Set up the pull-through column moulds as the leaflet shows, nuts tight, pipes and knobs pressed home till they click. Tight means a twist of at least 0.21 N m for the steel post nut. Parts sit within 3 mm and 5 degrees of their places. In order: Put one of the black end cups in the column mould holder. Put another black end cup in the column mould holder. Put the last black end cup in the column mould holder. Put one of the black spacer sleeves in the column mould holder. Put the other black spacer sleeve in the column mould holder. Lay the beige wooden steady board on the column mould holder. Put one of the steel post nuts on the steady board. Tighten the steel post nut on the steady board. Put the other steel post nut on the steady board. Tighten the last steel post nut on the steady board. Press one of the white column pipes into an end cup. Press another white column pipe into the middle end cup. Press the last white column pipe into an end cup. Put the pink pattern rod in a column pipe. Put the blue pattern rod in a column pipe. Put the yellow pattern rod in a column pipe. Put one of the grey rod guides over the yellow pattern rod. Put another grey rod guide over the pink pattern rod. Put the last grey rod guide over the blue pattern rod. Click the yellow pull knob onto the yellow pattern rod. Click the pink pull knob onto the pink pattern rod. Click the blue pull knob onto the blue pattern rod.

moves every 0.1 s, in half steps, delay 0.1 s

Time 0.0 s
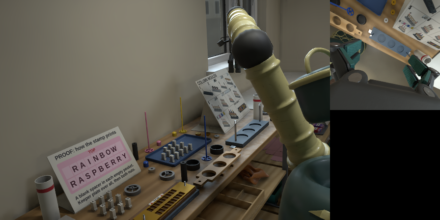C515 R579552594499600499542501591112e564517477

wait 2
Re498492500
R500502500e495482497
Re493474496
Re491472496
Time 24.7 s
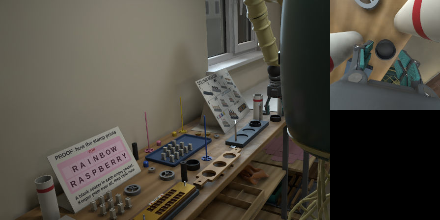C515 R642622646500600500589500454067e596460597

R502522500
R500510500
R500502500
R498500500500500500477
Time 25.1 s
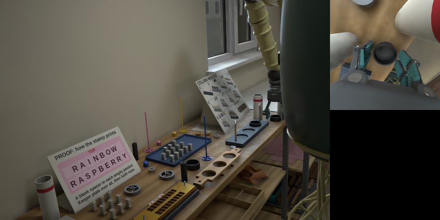C515 R643627646500600500589500454067e598465599

hold
hold
hold
hold
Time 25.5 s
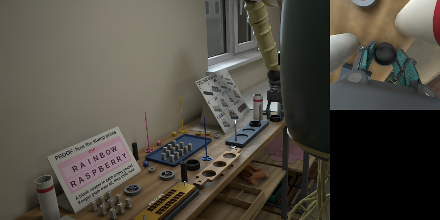C515 R643627647500600499589500454055e597465599

hold
R500476494
R497452487500496500500
R492442467500484500500
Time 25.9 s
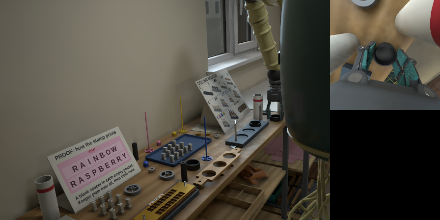C515 R643626647500600500589500454055e597462598

R487444445500472500500e504462491
R481446435500466500500e509462490
R478448433500464500500e513464489
R474454433500464500500
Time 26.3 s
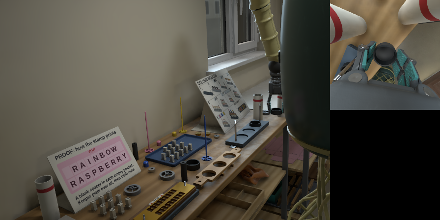C515 R641615640500600500594500467055e598446593

R471462437500462500500
R466480440500462500500
R462494445500464500500
R459508450498464500500
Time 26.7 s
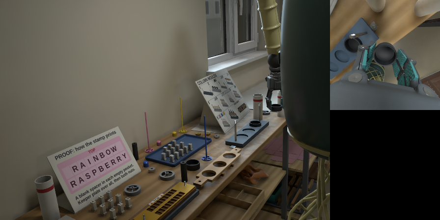C515 R635606624500600500600500498055e605432588

R458516454498462500500
R456520460500464500500
R453522465500464502500
R450522471498464501500
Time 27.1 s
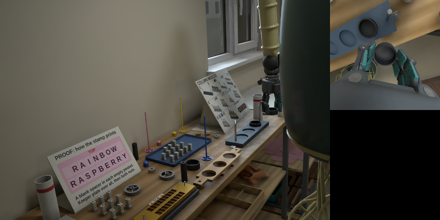C515 R625607613501600500597499525055e609431588

R446522476498464501500
R445522482500464500500
R441518481500464500500
R437512480500464500500
